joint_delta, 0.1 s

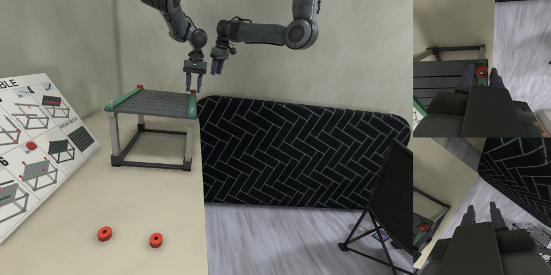R joints -17 4 3 114 9 -86 -10, 374 -313 303, 20 -10 -98, -1 -100 10, 36. L joints 24 -6 -57 65 -69 -72 65, 322 -98 231, 0 0 -100, -85 -52 0, 39. Torso joints 759. Base. Camera -288 524 381, 57 -71 -40, -74 -66 12

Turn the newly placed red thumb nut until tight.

L443495563529579434643500 B500500500
